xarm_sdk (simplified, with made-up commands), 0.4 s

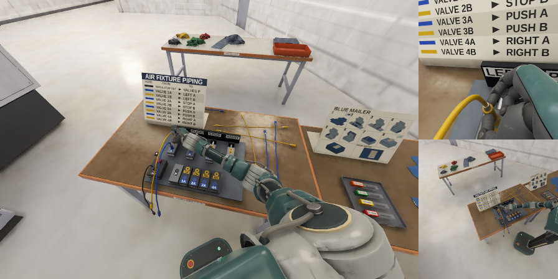R 688 -45 932, 40 63 -67, 82 -57 -5, 2, tips 16 35 106, 19 60 108, 6 44 67, -9 40 60, -19 36 57. Base. Head -23 50. Camera 123 -33 1561, 59 -25 -77, -39 -92 0
arm.set_servo_cartesian([687.7, -44.8, 932.0, -175.9, -47.7, 52.1])
arm.set_gripper_position(16)
arm.move_thumb(16.2, 35.1, 106.2)
arm.move_index(18.8, 59.9, 108.3)
arm.move_middle(6.2, 43.8, 66.5)
arm.move_ring(-9.3, 39.9, 60.2)
arm.move_little(-19.2, 36.0, 57.1)
base.move(0.0, 0.0, 0.0)
head.move(-22.8, 50.4)

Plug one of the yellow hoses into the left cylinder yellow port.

arm.set_servo_cartesian([687.1, -45.3, 924.0, -175.7, -47.5, 51.9])
arm.set_gripper_position(0)
arm.move_thumb(20.4, 57.7, 91.2)
arm.move_index(23.1, 37.3, 91.4)
arm.move_middle(6.2, 43.9, 67.0)
arm.move_ring(-9.4, 40.1, 59.9)
arm.move_little(-18.7, 36.4, 57.1)
base.move(0.0, 0.1, 0.0)
head.move(-22.7, 50.3)
